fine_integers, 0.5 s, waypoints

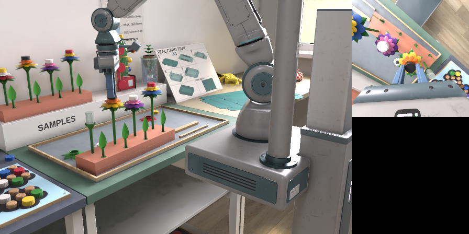R 465 229 1003, -1 -1 -100, -69 72 0, 29. Base. Camera -442 908 1267, 65 -70 -30, -74 -68 -1
46494,22918,100317,11738,-29055,51,2863,0,0,0

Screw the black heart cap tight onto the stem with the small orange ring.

46450,22921,100303,9659,-29743,23,1866,-22,1,2
